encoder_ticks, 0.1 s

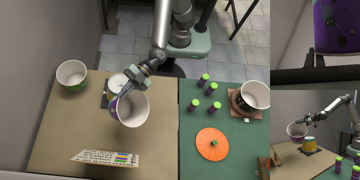R joints -108 -22 -121 112 46 -38 -86, 614 -305 316, 76 -60 -22, 43 74 -52, 4. Torso joints 452. Base. Camera 925 -237 1011, -44 -2 -90, -8 100 2
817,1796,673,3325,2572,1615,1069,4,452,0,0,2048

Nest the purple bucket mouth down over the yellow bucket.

878,1832,699,3348,2417,1703,1031,4,452,0,0,2048
